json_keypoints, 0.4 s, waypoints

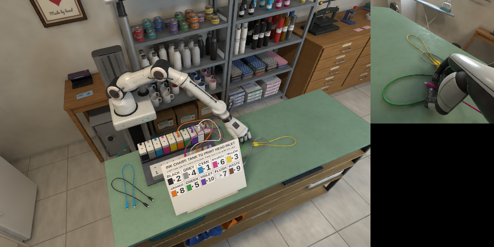R 523 682 851, -10 29 -95, 94 33 0, 12, tips 24 43 155, 25 91 156, 9 61 105, -14 57 94, -30 55 84. Base. Camera 1254 71 1960, -66 20 -73, 36 93 -7
{"arm": {"points": [534.7, 646.8, 965.1, 508.0, 676.9, 850.9, 537.9, 687.3, 851.1], "thumb": [24.3, 43.0, 154.5], "index": [24.7, 90.6, 156.3], "middle": [9.3, 61.4, 105.4], "ring": [-13.9, 56.8, 94.0], "little": [-29.8, 55.3, 84.5]}, "base": [0.0, 0.0, 0.000]}

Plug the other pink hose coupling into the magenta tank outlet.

{"arm": {"points": [534.4, 647.3, 963.8, 510.8, 678.7, 849.7, 535.3, 687.1, 849.9], "thumb": [24.3, 48.0, 154.6], "index": [24.7, 85.6, 156.3], "middle": [9.2, 61.4, 105.5], "ring": [-14.0, 56.8, 94.2], "little": [-30.4, 55.8, 84.1]}, "base": [0.0, 0.2, 0.000]}
